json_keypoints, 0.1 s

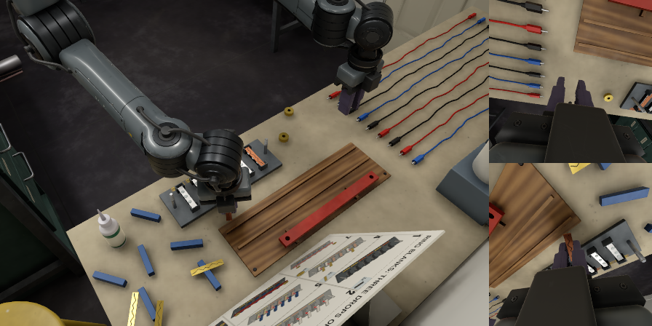R 393 -27 59, -12 9 -99, -39 -92 -4, 11. L 309 340 105, 0 0 -100, 15 -99 0, 22. Base. Camera 747 -177 710, -53 28 -80, 47 88 0
{"right": {"points": [408.3, -38.5, 177.2, 399.3, -13.0, 59.3, 387.4, -41.5, 58.1]}, "left": {"points": [309.0, 340.0, 224.8, 312.4, 319.3, 104.8, 306.2, 360.8, 104.8]}, "base": [0.0, 0.0, 0.000]}

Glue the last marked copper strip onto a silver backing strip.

{"right": {"points": [372.9, -24.6, 177.4, 357.3, -11.7, 58.7, 354.1, -31.5, 58.7]}, "left": {"points": [309.0, 339.8, 224.8, 312.4, 319.1, 104.8, 306.2, 360.6, 104.8]}, "base": [-0.2, 0.2, 0.000]}
